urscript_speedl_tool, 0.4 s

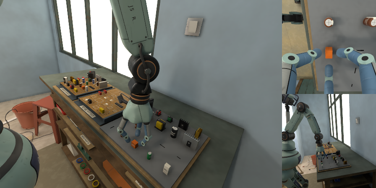R 12 337 360, 0 100 0, 96 0 28, 35, tips 0 -25 147, 22 13 147, -22 13 146. Base. Camera 1197, 4 42 91, 100 -9 0

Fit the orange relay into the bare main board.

speedl(in_tool([0.001, -0.001, 0.041, 0.00, 0.00, 0.00]), a=5)
rq_move(200)
set_thumb([0.000, 0.005, -0.002])
set_index([-0.006, -0.003, -0.003])
set_middle([0.004, -0.002, -0.003])
set_base([0.000, 0.000, 0.000])
